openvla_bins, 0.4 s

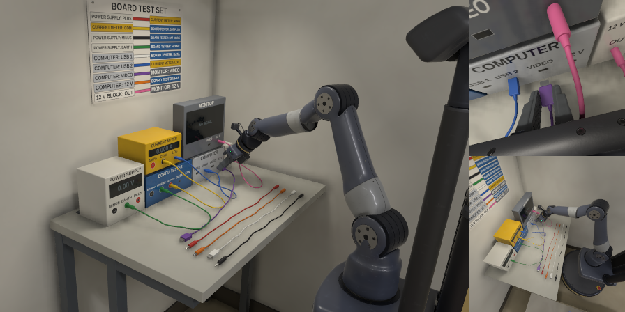R -43 37 1496, -60 57 56, 54 -24 81, 19. Base. Camera 569, 6 -95 -32

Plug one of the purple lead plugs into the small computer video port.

124 128 133 128 128 128 0 128 128 128
